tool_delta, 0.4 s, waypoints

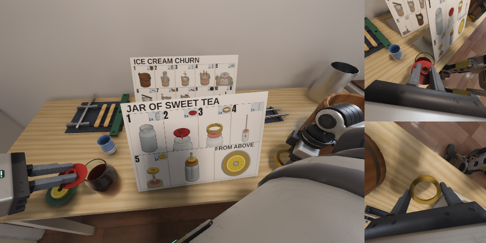R 356 462 230, 0 100 0, -64 0 -77, 73. L -276 355 142, 57 68 46, 63 0 -78, 22. Base. Head -29 49. Camera 537, 0 76 65, 100 0 0

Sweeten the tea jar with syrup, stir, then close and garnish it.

R500500500500500500492 L514500535500489500494 B500500500
